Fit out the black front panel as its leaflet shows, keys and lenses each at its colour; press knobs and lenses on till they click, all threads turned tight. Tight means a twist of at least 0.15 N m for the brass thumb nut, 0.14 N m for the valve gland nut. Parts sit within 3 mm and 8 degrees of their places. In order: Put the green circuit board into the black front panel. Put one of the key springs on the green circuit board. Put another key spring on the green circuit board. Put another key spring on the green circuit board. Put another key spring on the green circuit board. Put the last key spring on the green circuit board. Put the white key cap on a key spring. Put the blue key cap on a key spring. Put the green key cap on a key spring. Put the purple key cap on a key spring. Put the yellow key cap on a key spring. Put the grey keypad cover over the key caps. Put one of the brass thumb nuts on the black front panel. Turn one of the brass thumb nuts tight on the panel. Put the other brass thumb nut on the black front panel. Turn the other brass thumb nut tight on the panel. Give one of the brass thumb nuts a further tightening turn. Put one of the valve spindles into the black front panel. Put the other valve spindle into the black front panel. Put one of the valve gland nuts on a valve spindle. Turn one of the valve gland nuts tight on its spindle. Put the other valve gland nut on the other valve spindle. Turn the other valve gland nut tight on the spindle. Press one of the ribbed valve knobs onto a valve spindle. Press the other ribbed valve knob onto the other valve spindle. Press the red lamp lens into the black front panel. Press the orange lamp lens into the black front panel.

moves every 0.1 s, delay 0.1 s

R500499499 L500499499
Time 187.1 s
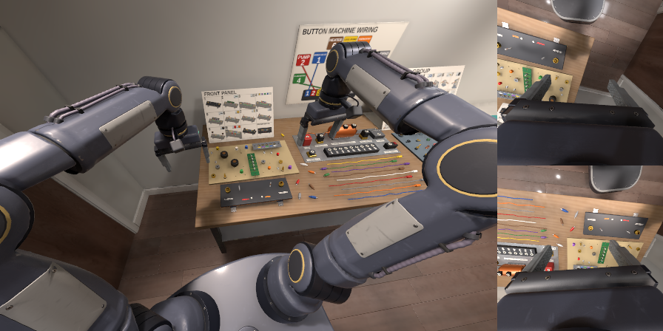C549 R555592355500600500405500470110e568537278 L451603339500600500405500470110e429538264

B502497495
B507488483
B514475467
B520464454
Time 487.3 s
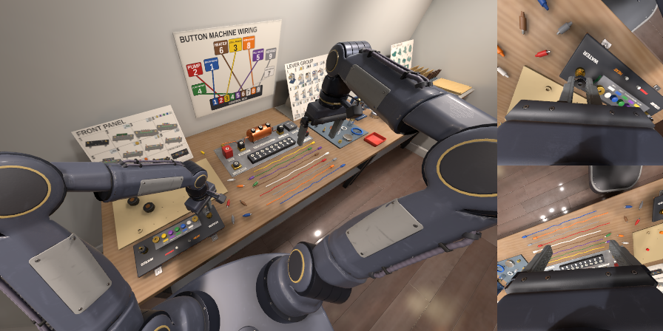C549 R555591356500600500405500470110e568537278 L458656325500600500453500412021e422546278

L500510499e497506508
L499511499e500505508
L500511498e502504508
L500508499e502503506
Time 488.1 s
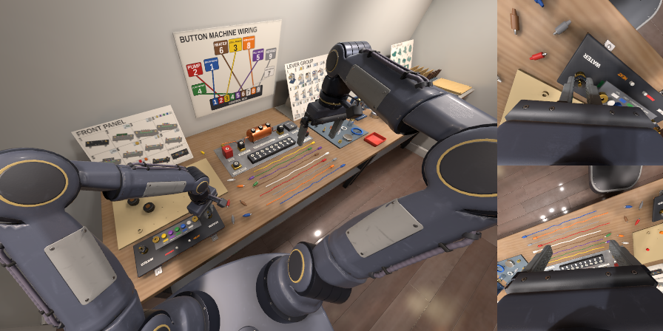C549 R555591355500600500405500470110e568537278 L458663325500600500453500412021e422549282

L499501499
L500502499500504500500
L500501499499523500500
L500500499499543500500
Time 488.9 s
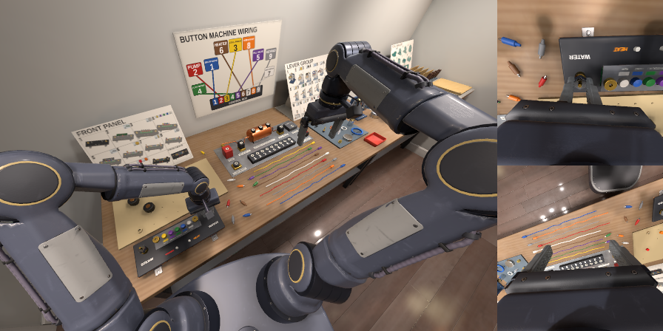C549 R555591355500600500405500470110e568537278 L458663325500600500403500477021e415553284

L500500499500555500500
L500500499500555500500
L500500499500555500500
L500500499500555500500
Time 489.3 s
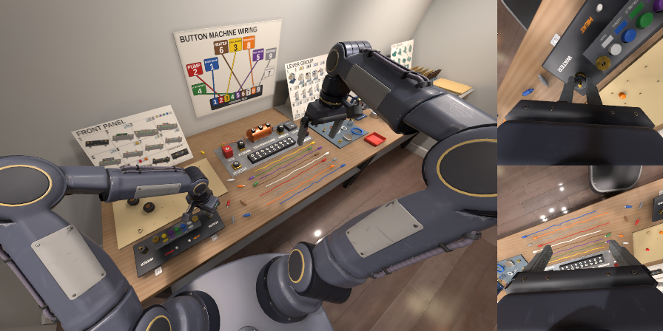C549 R555591355500600500405500470110e568537278 L458663325500600500417500556021e408558286

L500500499500555500500e485515506
L500500499500554500500
L500500499500554500500
L500500499500555500500
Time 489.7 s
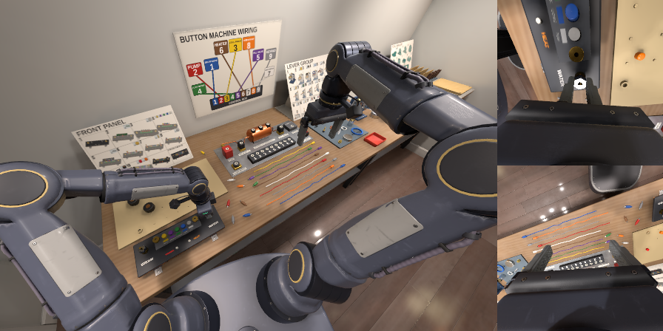C549 R555591355500600500405500470110e568537278 L458663325500600500484500599021e402564287

L500500499500554500500e488515504
L500500499500555500500
L500500499500554500500
L500500499500555500500e489516504
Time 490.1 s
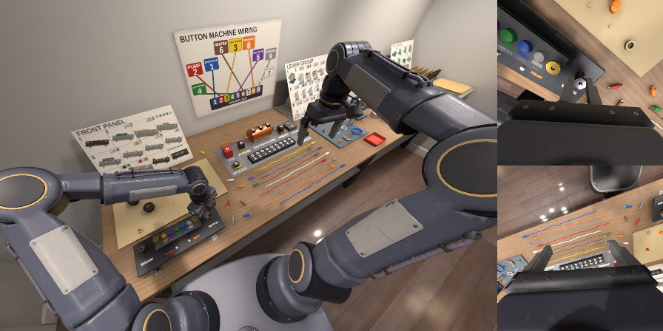C549 R555591355500600500405500470110e568537278 L458663325500600500561500579021e398570289

L500500499500554500500
L500500499500555500500
L500500499500556500500e491515504
L500500499500552500500
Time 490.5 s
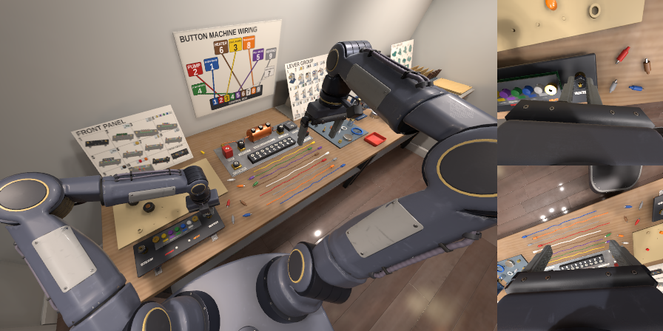C549 R555591355500600500405500470110e568537278 L458663325500600500600500509021e394576291

L500500499500532500500
hold
hold
hold
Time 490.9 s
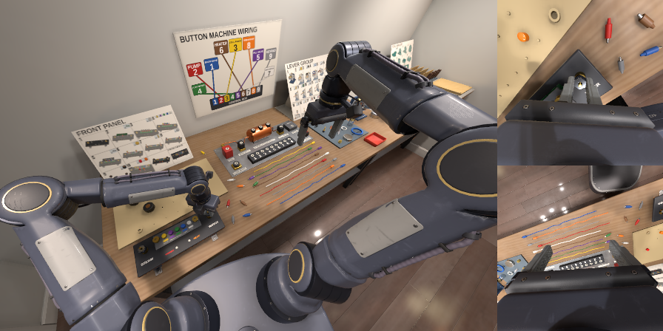C549 R555591355500600500405500470110e568537278 L458663325500600500596500471021e393578291

L500500499500500500512
hold
hold
hold
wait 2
